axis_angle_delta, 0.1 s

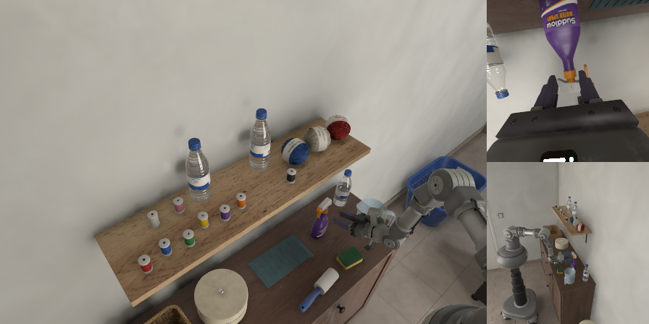R 616 -143 975, 94 17 -29, -17 98 0, 42. Camera 169 714 2111, 58 -45 -68, -62 -79 0

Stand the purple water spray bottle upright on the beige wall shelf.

position: 2.9 0.7 -1.4
